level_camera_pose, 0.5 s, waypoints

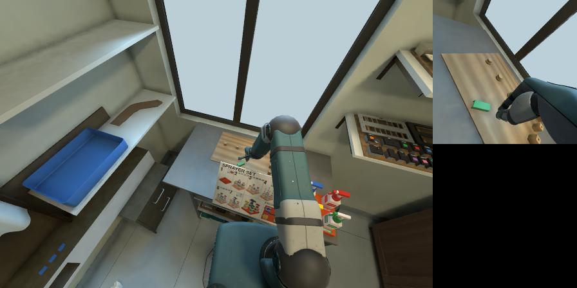R 205 913 579, 2 100 -9, 1 9 100, 0, tips 15 42 125, 17 53 126, 6 44 68. Base. Camera 1028, 0 79 61, 100 0 0
R551728395502600491501509600000t500500500i500500500m500500500 B500500500

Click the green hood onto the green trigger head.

R545736398500599490501510599000t501505498i501496499
